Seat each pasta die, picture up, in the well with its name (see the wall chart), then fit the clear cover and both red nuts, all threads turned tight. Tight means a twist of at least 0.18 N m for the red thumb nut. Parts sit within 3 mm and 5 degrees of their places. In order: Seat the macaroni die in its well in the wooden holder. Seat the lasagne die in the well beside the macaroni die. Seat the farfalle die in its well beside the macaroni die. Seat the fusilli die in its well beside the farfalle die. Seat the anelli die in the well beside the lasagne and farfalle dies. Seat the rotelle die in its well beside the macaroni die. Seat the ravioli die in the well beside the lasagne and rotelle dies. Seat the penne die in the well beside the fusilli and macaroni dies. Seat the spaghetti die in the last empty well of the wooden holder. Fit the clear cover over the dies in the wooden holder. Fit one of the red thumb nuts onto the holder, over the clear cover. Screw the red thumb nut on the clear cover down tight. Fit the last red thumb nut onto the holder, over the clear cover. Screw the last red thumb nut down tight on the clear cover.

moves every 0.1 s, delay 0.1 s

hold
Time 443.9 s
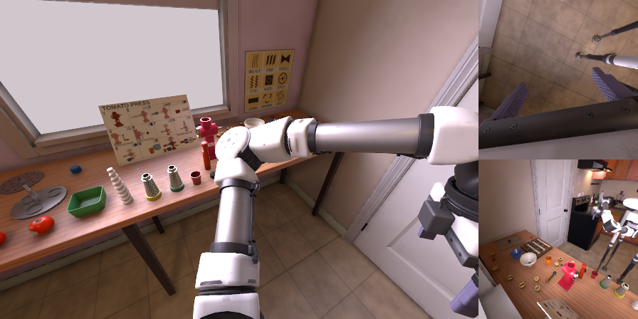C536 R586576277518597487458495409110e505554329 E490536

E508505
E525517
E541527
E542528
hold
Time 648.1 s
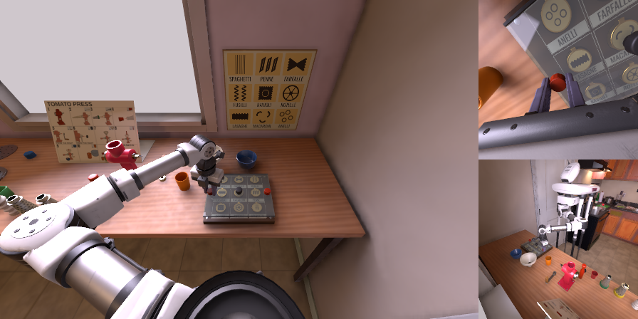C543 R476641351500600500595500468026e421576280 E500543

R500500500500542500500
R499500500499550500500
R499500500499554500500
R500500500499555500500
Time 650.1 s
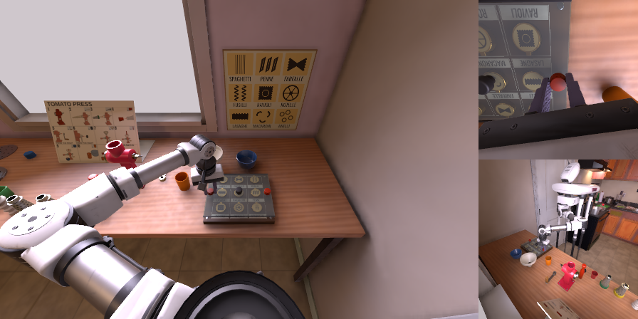C543 R476641352500600500401500483026e422574280 E500543

R499501499500544500500
R499501500500537500500
R499501500499523500500
hold
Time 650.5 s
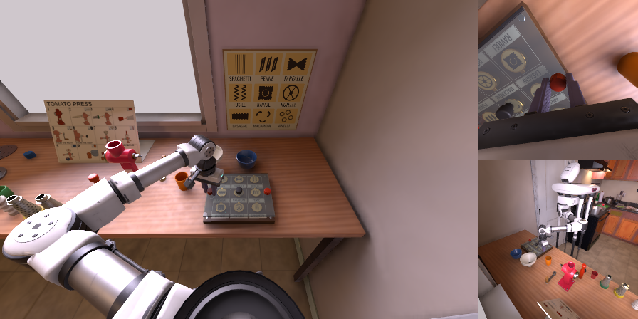C543 R476641352501600501407500537026e421578279 E500543

R499500500500505501500
hold
hold
R499500500500504501517
hold
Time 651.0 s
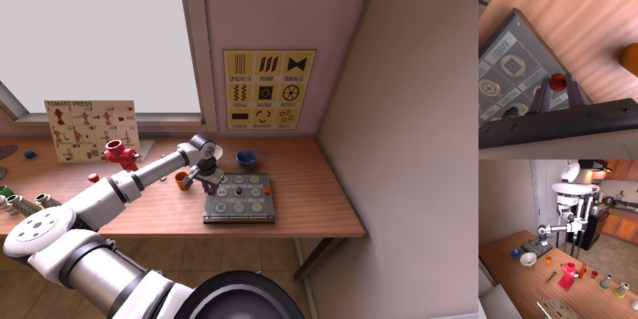C543 R476641352500600500409500542025e421578279 E500543

hold
hold
hold
hold
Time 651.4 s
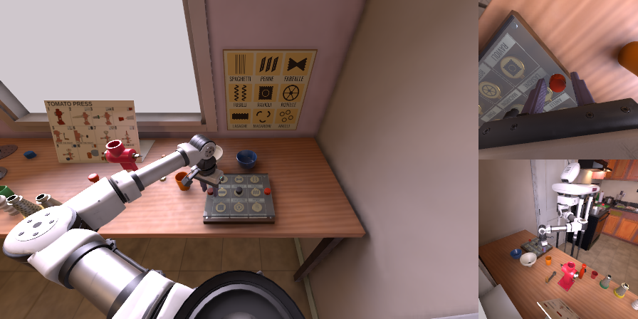C543 R476641352500600500411500545042e421578280 E500543

hold
hold
R500490500
R500478500
R499469499
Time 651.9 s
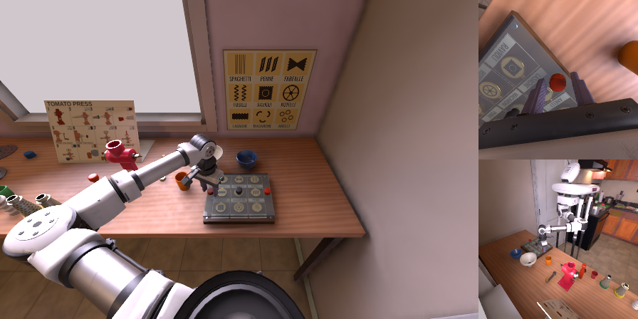C543 R476640352500600500411500545042e421577280 E500543

R499465498
R497460494
R494459489
R489469480
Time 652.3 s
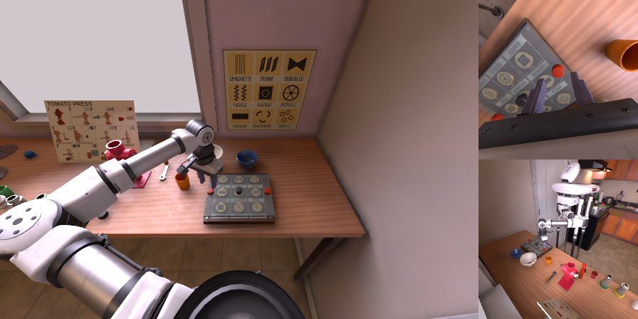C543 R475625350500600500411499545042e421570278 E500543

R486482473
R485493472
R488498477
R493501486
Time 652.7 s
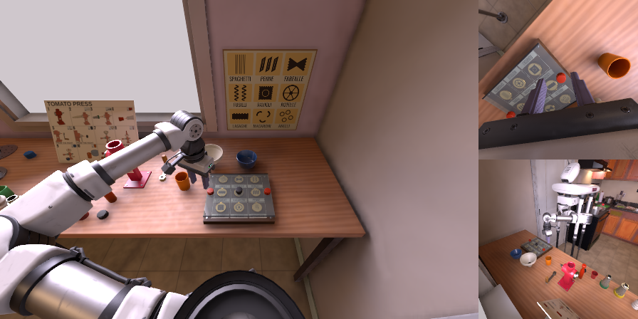C543 R470616341499600500411499545042e418565267 E500543

hold
R500500500500500499500
hold
hold
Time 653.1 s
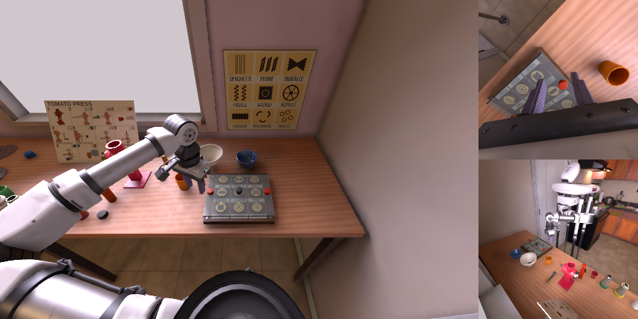C543 R468616337500600500411500545042e417566263 E500543

hold
hold
hold
hold
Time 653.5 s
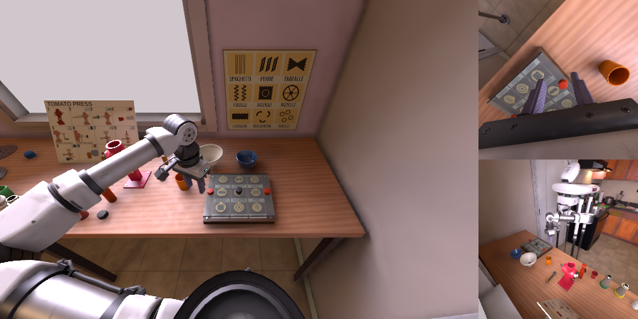C543 R468616337500600500411500545042e417566263 E500543

hold
hold
hold
hold
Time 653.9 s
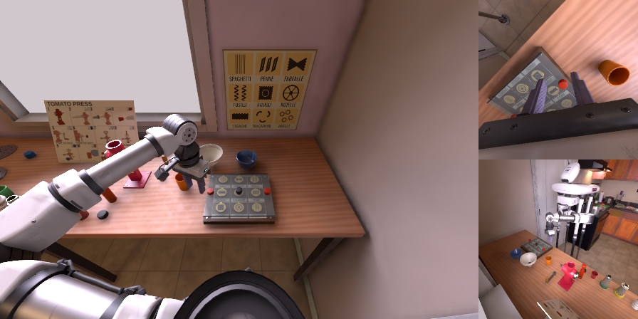C543 R468616337500600500411500545042e417566263 E500543

done
